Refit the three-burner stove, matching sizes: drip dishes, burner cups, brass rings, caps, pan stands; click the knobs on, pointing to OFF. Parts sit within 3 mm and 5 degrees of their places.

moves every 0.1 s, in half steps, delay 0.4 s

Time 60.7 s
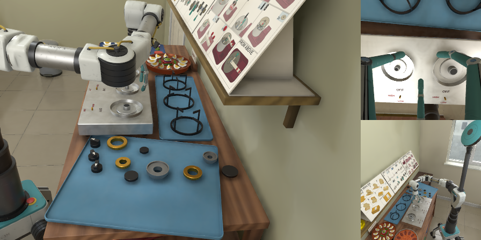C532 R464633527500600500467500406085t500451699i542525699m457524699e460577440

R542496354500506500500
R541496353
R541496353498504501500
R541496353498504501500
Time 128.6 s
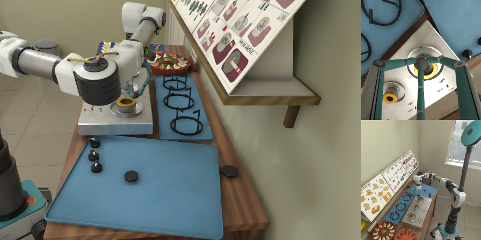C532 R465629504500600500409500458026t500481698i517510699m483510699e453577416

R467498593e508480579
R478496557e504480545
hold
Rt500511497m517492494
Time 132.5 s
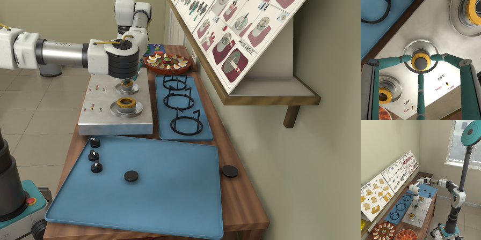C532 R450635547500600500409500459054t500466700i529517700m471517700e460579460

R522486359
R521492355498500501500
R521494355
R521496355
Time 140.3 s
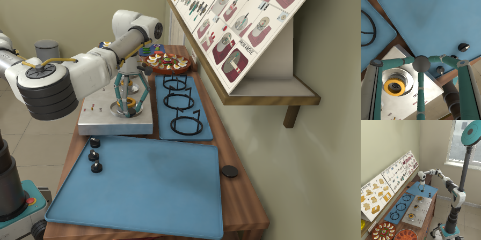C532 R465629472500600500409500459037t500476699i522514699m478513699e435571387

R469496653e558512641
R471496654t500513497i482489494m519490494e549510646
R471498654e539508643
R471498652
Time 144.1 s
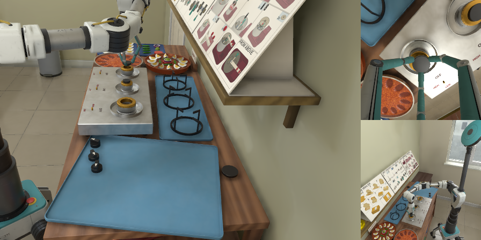C532 R445632589500600500409500459037t500476699i523513699m478513699e447574500

hold
hold
R497500499t500506499i490495498m509495498
Rt500501500i500500501m500500501
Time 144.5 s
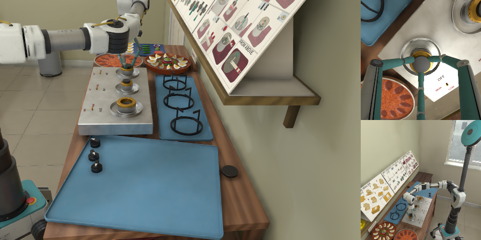C532 R444636590500600500409500459037t500476699i522513699m478513699e446576502

Rt500499500i501500500m499501500
Rt500499500i501501500m498501500
Rt500498499i501501499
Rt500498499i502501499m497501500
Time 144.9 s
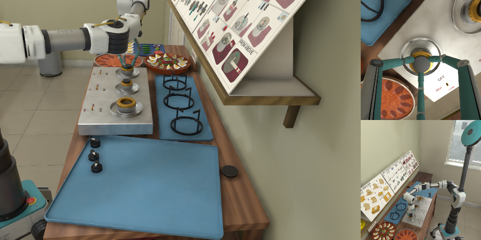C532 R444636590500600500409500459038t500475699i523514699m478513699e446576502

Rt500492500i507504500m493504500
Ri505503501m491505501
Rm491505501
Rm495502500
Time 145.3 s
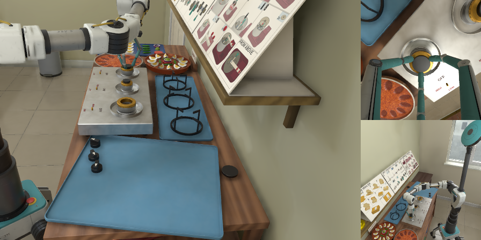C532 R444636590500600500409500459042t500473699i524515699m477514699e446576502

R498492501500500500500t500494500i504502500m496502500
R498486501t500494500i505503500
R498474501t500495500
R496462501
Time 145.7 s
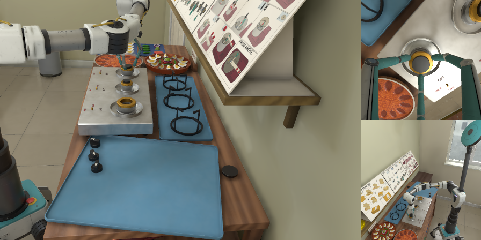C532 R444637590500600500409500459058t500466699i530518700m468519700e446576502

R496458499i501500500
R496466499
R497478499
hold
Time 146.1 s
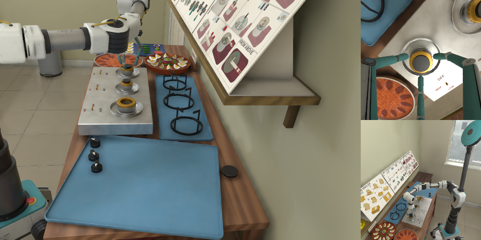C532 R445635590500600500409500459068t500460699i534520700m465520700e446575502

hold
hold
hold
B500499501
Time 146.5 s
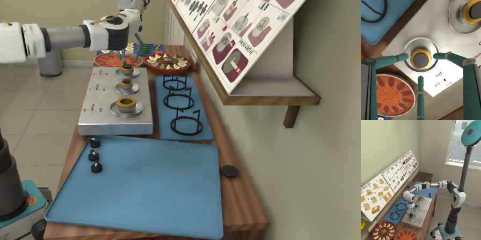C532 R444630590500600500409500459068t500460699i535520700m465520700e446573502

B495494509
B488486525
B480477543
R498496494 B474469556
B469463565
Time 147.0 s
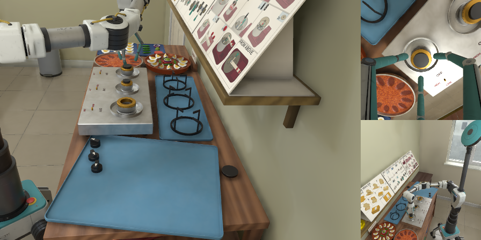C532 R444630590500600500409500459068t500460699i535520700m465520700e446572502

B468461568
B469464565
B473470557
B480477544
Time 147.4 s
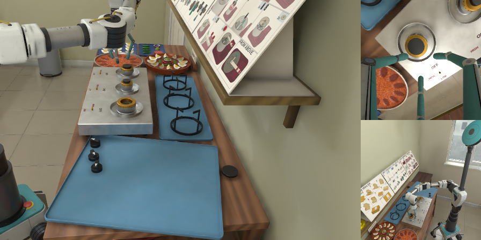C532 R432630593500600499414500449068t500460699i535520700m465520700e444573504

B488486527
hold
hold
hold
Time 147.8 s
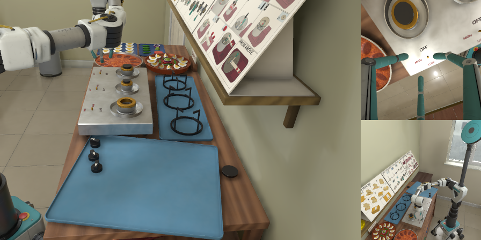C532 R413630590500600500425500434068t500460699i535520700m465520700e439573507

hold
hold
hold
hold
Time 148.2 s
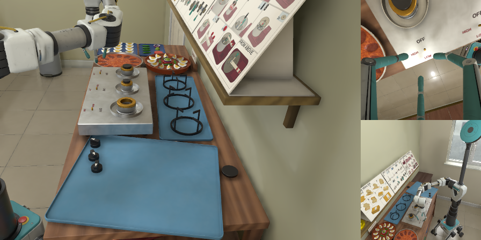C532 R407630590500600500428500430068t500460699i535520700m465520700e437572509

hold
hold
hold
R510498484501502497500
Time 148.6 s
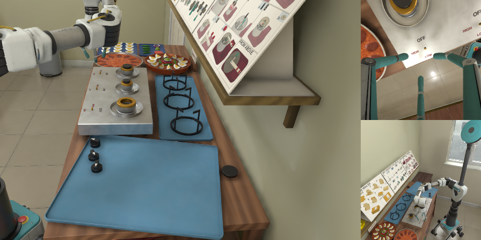C532 R407630591500600500428500430068t500460699i535520700m465520700e438572508

R528498468503504497500
R556498440506510494500
R579498418510514491500
R594498399511516488500
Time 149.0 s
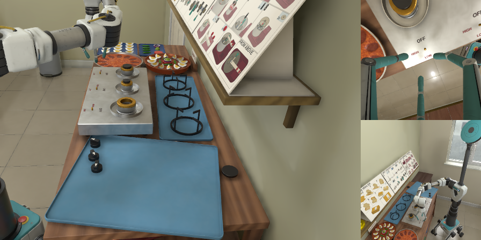C532 R407630590500600500428500430068t500460699i535520700m465520700e438572508

R599498389511516488500
R601498384511516488500
R601498382509518489500
R598498380509518489500
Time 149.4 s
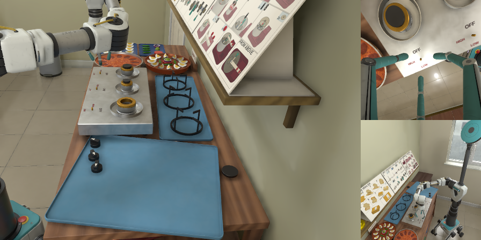C532 R416630582504600504425505434068t500460699i535520700m465520700e446573501

R596498379510518491500
R593496378512516490500
R593496376512516490500
R590498375512516490500
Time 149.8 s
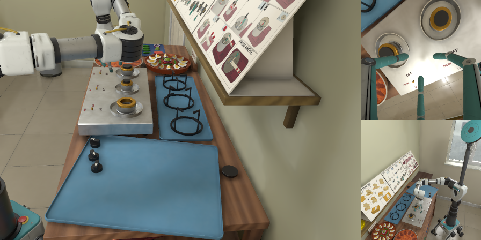C532 R432630565511599509420514442068t500460699i535520700m465520700e461574482

R588498373512518490500
R585498372512518492500
R583496371512518492500
R582498369510516493500
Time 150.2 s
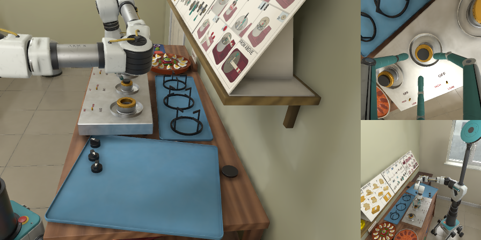C532 R448630547517598515416522450068t500460699i535520700m465520700e470575460

R580498368510516493500
R580498368511516494500
R576498364511516494500
R576498364513516494500
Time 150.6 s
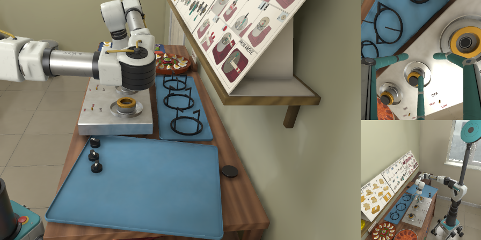C532 R462630528522596519413529460068t500460699i535520700m465520700e474575435

R576496364513516494500
R574498365513516496500e420478335
R574496365511516496500e412476348
R574498365511516496500e404480358
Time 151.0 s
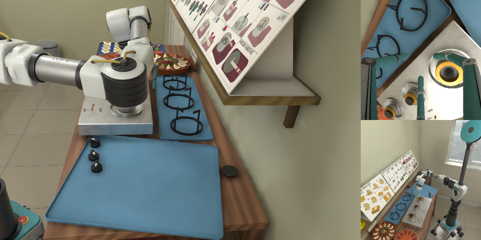C532 R475630508527593523411533469068t500460699i535520700m465520700e471573408

R576498364511516496500e404486375
R579498366511516496500
R579498366512516498500
R581502367512516498500
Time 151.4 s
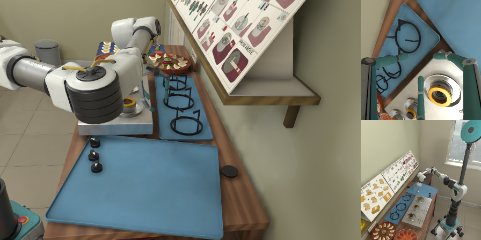C532 R487630488531591527410537479068t500460699i535520700m465520700e460569383

R583508371512516498500e419504431
R584520375510516499500e432510446
R583536379510516499500e445514459
R583554385508514499500e459520469
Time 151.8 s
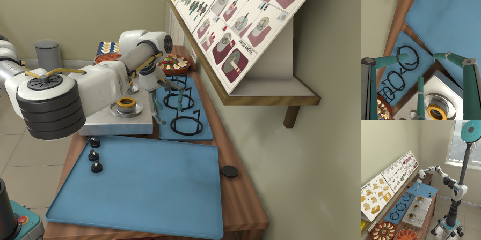C532 R500630468535589530409539489068t500460699i535520700m465520700e446567364

R583566392508514499500e470524478
R589568402509514501500e489530491
R597562415507512502500e513532508
R611546441504510501500e543530530
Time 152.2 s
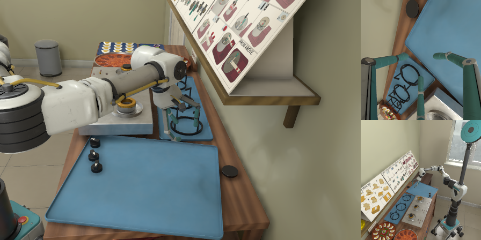C532 R512632452537587532408540498068t500460699i535520700m465520700e434567355

R621532470e566526548
R611518492
R589510503
R556502505
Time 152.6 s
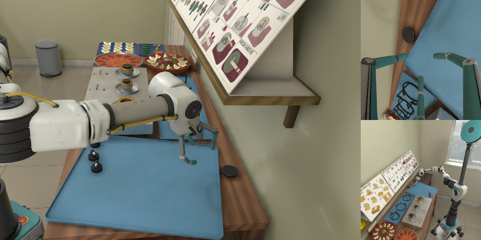C532 R528643435538586533408538507068t500460699i535520700m465520700e431571352

hold
R509496503
hold
hold
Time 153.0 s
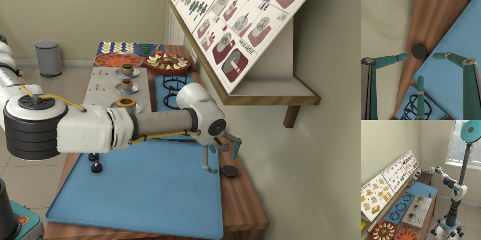C532 R544647432539586533408538508068t500459699i535520700m465520700e440574359

hold
hold
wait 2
R496496501
hold
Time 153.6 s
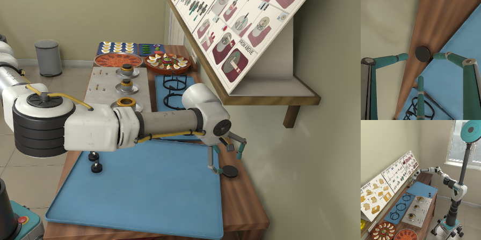C532 R547647433539586533408539509068t500460699i535520700m465520700e442574361

hold
R501506502501500502500
R508516504500500506500
R519532507495500512500
R529544512492498519500
R534550514487498525500
R533546517482498529500
R526538517476500531500
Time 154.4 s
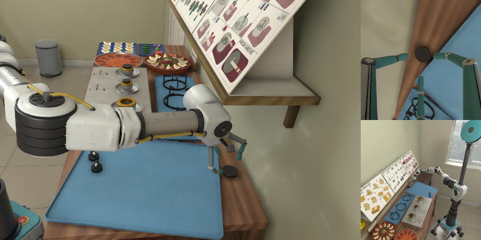C532 R548649433538587533408537509068t500460699i535520700m465520700e443574362

R519528519470500531500
R510522518467500527500
R504516518464500524500
R500510513468502519500
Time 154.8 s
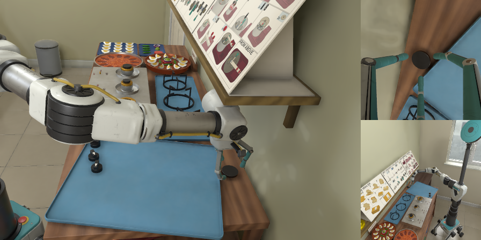C532 R552657435526593527403525505068t500460699i535520700m465520700e452574372

R497506509475502514500
R495502506483502507500
hold
Ri501502500
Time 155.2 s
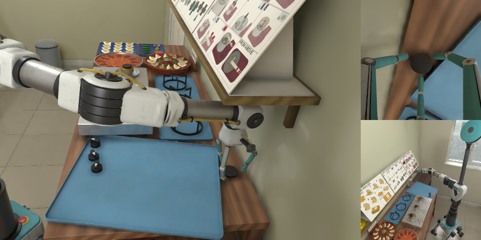C532 R554661436512599511401511502068t500460699i535520699m465520700e463574388

hold
hold
Rt500502500i498499500m503499500
Rt500508500i493496500m508496500
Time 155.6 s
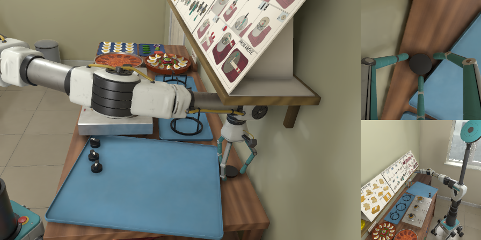C532 R553662437507600502400507502068t500459699i535519699m465520700e467574397

Rt500512500i490494500m511494500
Rt500501500i499499500m501499500
Rt500504499i494497499m506496498
Rt500509498i488493497m512492496
Rt500516497i481489495m519489495
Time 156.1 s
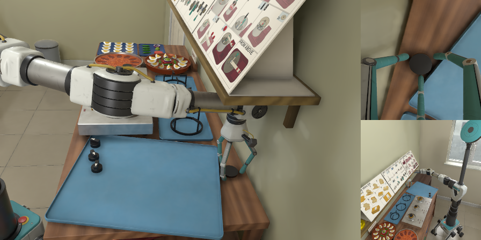C532 R553662437507600501400507502063t500462699i533519699m468519700e467574397

Rt500514497
hold
R494496495505500496500
R494494494510500493500
R491490486519500486500
R488484481527498479500
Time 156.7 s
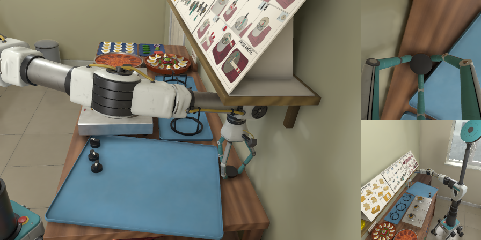C532 R553662437507600501400507502049t500469699i527516699m474515699e467574397

R486476475531498471500e446502397
R481466474531500467500e434506391
R480452477528500464500
R477442480524502465500
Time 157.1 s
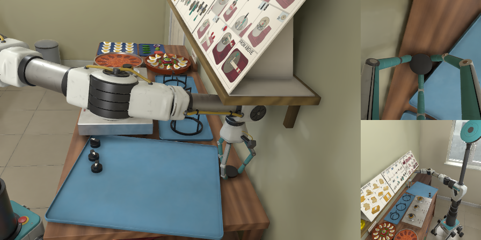C532 R554662436510599505401510503049t500469699i527516699m474516699e465574393

R480442483517500469500
R481448487514500477500
R487464494508500485500
hold
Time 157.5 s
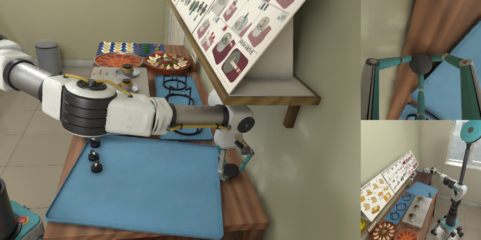C532 R553658434526595520403525505049t500469699i527516699m474516699e456574376

R496488499
hold
hold
hold
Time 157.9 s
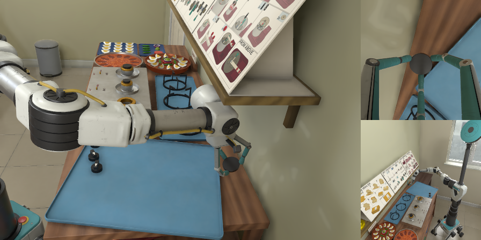C532 R552650432539588527408538508049t500469699i527516699m474516699e447574365

R478494497
R454492494
R415486491e450498455
R385478495e434494443
R368466508499500503500e435488447
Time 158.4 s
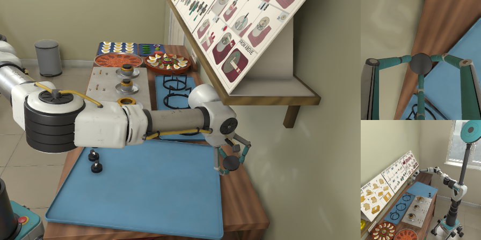C532 R552649432540587528408539508049t500469699i527516699m474516699e446574364

R366450526e445480459
R374434546495500506500e465474476
R383422562494500508500e484470490
R393418578493500511500e508476506
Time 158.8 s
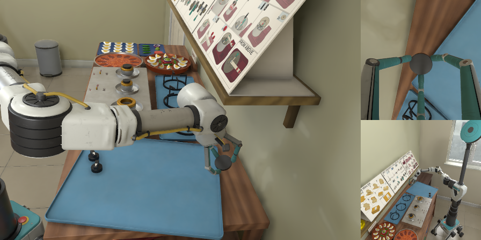C532 R542648431540587528409540508049t500469699i527516699m474516699e439573359

R399424591491500511500m516488495
R404440606492500513500
R407460616490500514500
R412476627488500516500e590498578
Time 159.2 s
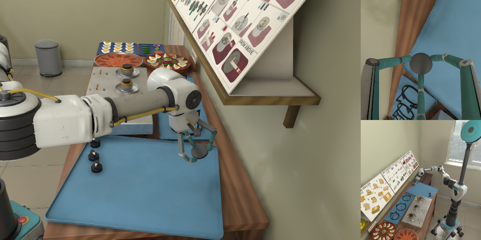C532 R523640436539588527408538508049t500469699i527516699m474516699e432569353

R416488632486500517500e602510597
R419492635485500519500
R420494637485500519500
R415494634483500520500
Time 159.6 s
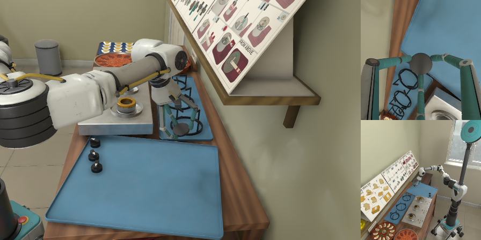C532 R508630450533592522406533507049t500469699i527516699m473515699e438565357

R412494633483500520500m517490495
R409494628484500522500
R409494622484500522500
R419494601485500519500
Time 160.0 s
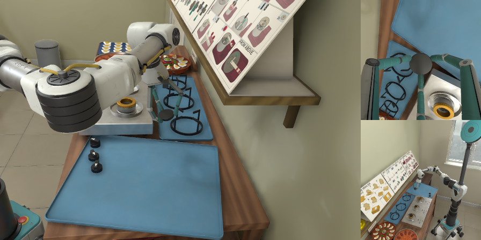C532 R495630470524596515403524504049t500469699i527516699m473515699e454567373

R434496578488500514500
R457496549
hold
hold
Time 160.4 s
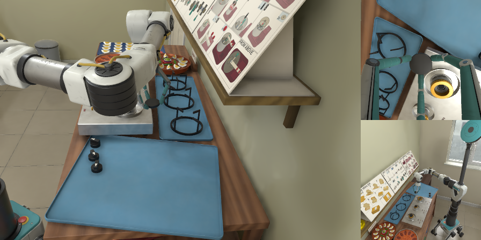C532 R481630489513599507401513503049t500469699i527516699m474515699e467571397

hold
hold
R486496502
R472496505
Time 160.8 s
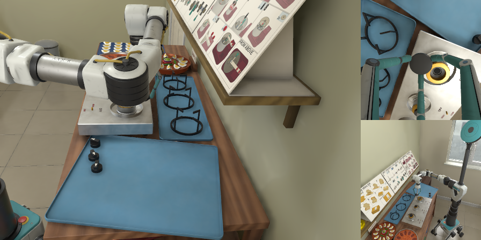C532 R473630499507600501400507503049t500469699i527516699m474515699e472574411

R451498509
R433500513
R425506515
R425510515
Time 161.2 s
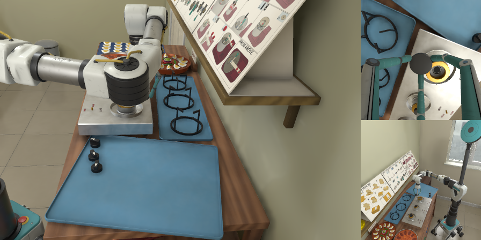C532 R472630500507600501400507502049t500469699i527516699m474515699e472574411

R440520511499498503500
R458528507
R476528503
R488520502
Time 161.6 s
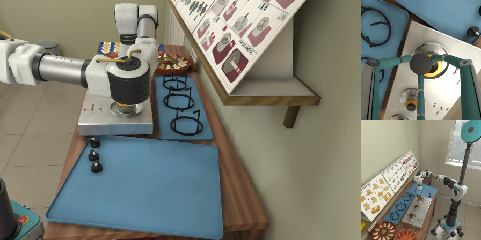C532 R463630502507600501400507502049t500469699i527516699m474515699e472574414

R494510500i484489495
hold
hold
R497498499
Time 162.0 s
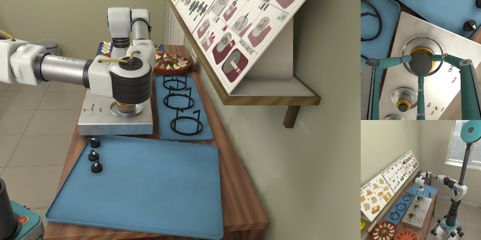C532 R457635503506600501400506502049t500469699i527516699m474515699e473576417

hold
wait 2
Rt500510498i488492497m512492497
Rt500503499i496497499m504497499
Rt500499500i501500500m499500500
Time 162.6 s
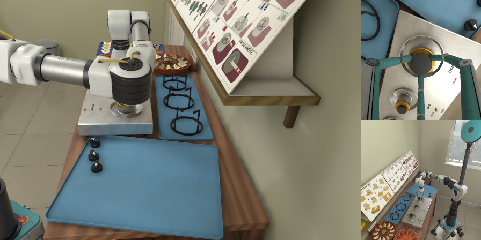C532 R457636503506600501400506502049t500469699i527516699m474516699e473576417

Rt500499500i501501500m499501500
Rt500499500i502501500m499501500
Rt500498500i502501500m498501500
Rt500494500i505503500m494503500
Ri505503500m494503500
Rt500496500
hold
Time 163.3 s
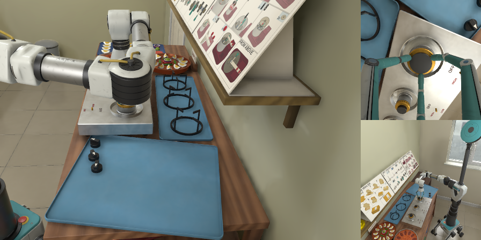C532 R457636503506600501400506502053t500467699i529517699m472516699e473576417

Rt500497500i502501500m497502500
R497494499t500491500i507504500m492504500
R497488499t500486501i512507501m488507501
R497480499t500484500i515508500m486508500
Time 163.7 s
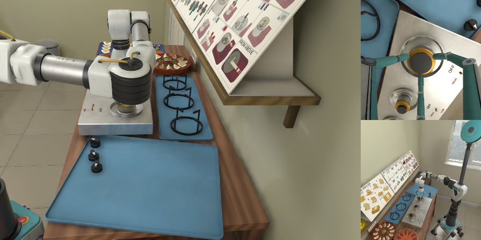C532 R457636503506600501400506502066t500461699i534520699m466520699e473576417

R497472499t500483500i515509500m485509500
R502468499501502497500t500483500i515509500m485509500
R510466499503502495500t500483500i515509500m485509500
R527470498508502493500t500484500i515508500m486508500
R541474495512502490500
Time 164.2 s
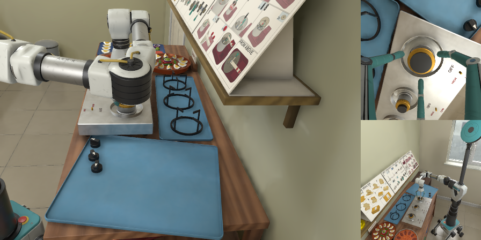C532 R457635503506600501400506502093t500446699i546526700m454526700e473576417

R551480494515502489500i505503500
R554486493515502489500
R557490494515502489500
R559492494517502486500
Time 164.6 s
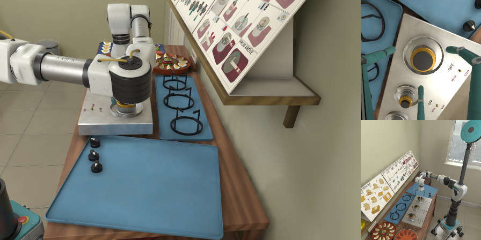C532 R458630503508600502400508502138t500424699i565538700m435538700e473575417

R559494494517502486500
R561496493517502486500
R561500493517502488500
R559504494517502488500
